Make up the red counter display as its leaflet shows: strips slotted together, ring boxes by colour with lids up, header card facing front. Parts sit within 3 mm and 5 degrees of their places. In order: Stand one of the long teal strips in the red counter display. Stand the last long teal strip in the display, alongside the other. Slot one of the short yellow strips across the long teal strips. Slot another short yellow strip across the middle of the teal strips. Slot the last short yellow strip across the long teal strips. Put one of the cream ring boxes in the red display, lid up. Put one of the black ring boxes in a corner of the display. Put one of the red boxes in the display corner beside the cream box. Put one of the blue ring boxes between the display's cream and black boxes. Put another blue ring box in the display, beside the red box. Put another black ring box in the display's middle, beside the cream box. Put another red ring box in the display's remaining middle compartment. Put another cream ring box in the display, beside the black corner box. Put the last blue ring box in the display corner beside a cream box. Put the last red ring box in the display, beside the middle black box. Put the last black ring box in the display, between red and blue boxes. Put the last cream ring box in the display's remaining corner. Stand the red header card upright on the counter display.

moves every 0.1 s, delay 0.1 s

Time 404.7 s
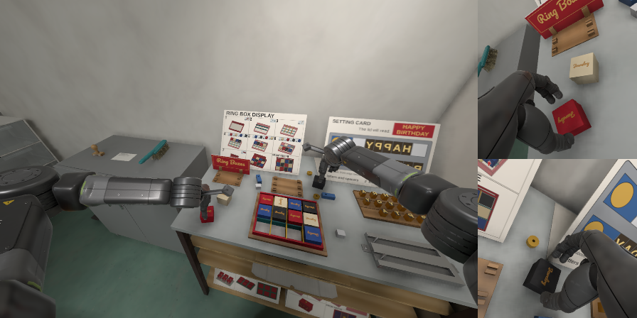C535 R591619384500600499548500588056t515511625i524582626m507582625r491540566l478539559e594560285 L468621342500600500511500401056t514489625i524418626m506418626r490460566l479461559e394559302 E515531

L501507499
hold
hold
Lt501497500i500503500m500503500
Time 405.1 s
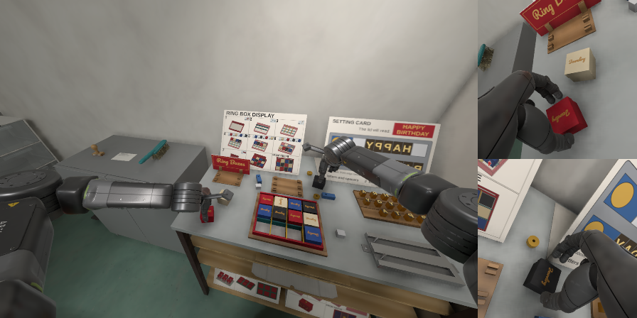C535 R591619384500600499548500588056t515511625i524582626m507582625r491540566l478539559e594560285 L468625342500600500511500401056t514489625i524418626m506418626r490460566l479461559e394560302 E515531

Lt501495500i500505500m500506500
Li500505500
Lt500496500i500505500m500506500
Lt500496500i500505500m500506500
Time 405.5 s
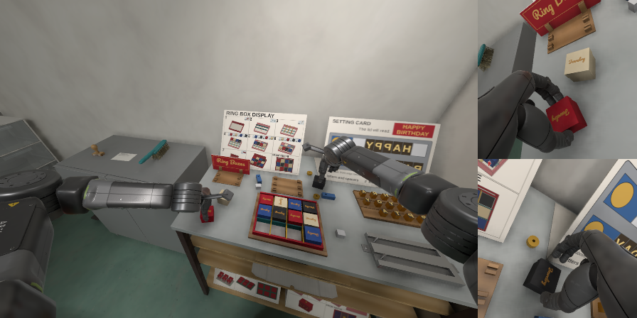C535 R591619384500600499548500588056t515511625i524582626m507582625r491540566l478539559e594560285 L468625342500600500511500401047t515485625i524423626m506423626r490460566l479461559e394560302 E515531

Lt500501500i500505500m500501500
Lt500497500i499501500m500502499
Lt500492499i499502499m500503498r500500498l500500499
L500497499t501489498i499502499m500504498r500500497l501500497
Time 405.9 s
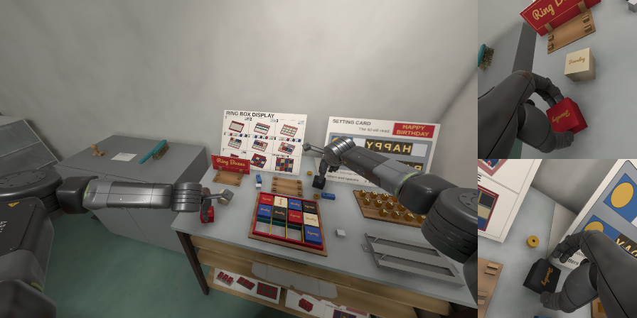C535 R591619384500600499548500588056t515511625i524582626m507582625r491540566l478539559e594560285 L468625342500600500511500401045t515486625i524425626m506425626r490460566l479461559e394560302 E515531

L500486499i500503499m500504499
L501473499i500505500m500505499r500500497l501499497e501486500
L506460498t500492499r500500497
L514454495l500500498
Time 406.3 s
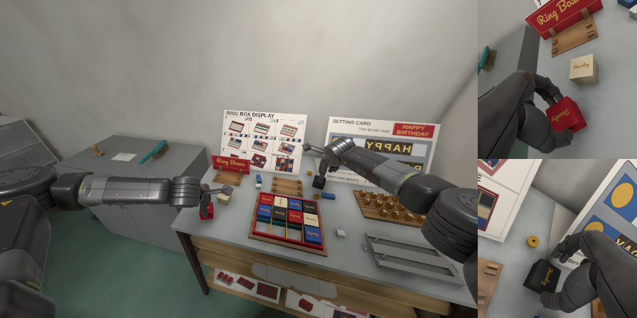C535 R591619384500600499548500588056t515511625i524582626m507582625r491540566l478539559e594560285 L468618342500600500511500401043t515484624i524425625m507425625r490460562l479461556e394558302 E515531

L529461491500503500500r500500497l500500498
L543473488500506501500
L551485487499508501500t500491499r500499497l500499498e543490527
L554490486500510500500e544489524
